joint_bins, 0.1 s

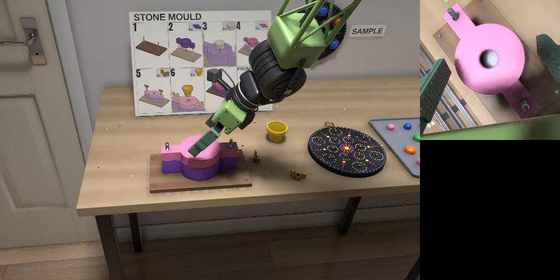R joints 1 26 129 105 21 44, 756 71 110, 49 34 -81, 57 -82 0, 104. Torso joints 569. Base. Camera 216 464 605, 63 -48 -60, -59 -81 3

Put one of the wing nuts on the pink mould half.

130 127 126 102 127 150 157 128 128 128 128
